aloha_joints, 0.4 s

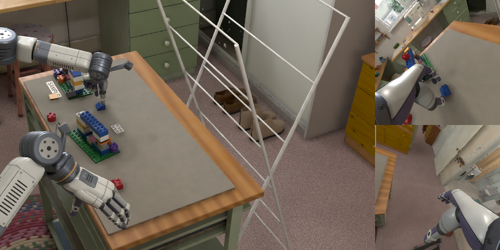R joints 94 30 -69 94 -118 95 -123, 616 -107 295, 0 0 -100, 100 0 0, 96, tips 15 -12 123, 21 106 124, 4 106 125, -13 107 122, -28 104 102. L joints 76 79 -87 78 57 -96 116, 434 681 59, 0 0 -100, 43 -90 0, 42, tips 15 -19 124, 23 -75 125, 6 -75 125, -10 -40 66, -21 -39 60. Torso joints 695. Base. Camera 855 -947 1214, -5 79 -61, 100 9 4
[1.332, 1.376, -1.523, 1.357, 0.986, -1.668, 2.027, 0.44, 0.015, -0.019, 0.124, 0.023, -0.075, 0.125, 0.006, -0.075, 0.125, -0.010, -0.040, 0.066, -0.021, -0.039, 0.060, 1.640, 0.531, -1.197, 1.645, -2.057, 1.654, -2.143, 1.00, 0.015, -0.012, 0.123, 0.021, 0.106, 0.124, 0.004, 0.106, 0.125, -0.013, 0.107, 0.122, -0.028, 0.104, 0.102, 0.695, 0.000, 0.000, 0.000]

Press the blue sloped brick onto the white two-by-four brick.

[1.319, 1.370, -1.527, 1.350, 0.982, -1.653, 2.038, 0.43, 0.016, -0.018, 0.124, 0.023, -0.075, 0.125, 0.006, -0.075, 0.126, -0.010, -0.040, 0.066, -0.021, -0.039, 0.059, 1.639, 0.531, -1.198, 1.644, -2.057, 1.654, -2.143, 1.00, 0.015, -0.012, 0.123, 0.021, 0.106, 0.124, 0.004, 0.106, 0.125, -0.013, 0.107, 0.122, -0.028, 0.104, 0.102, 0.695, 0.000, 0.000, 0.000]
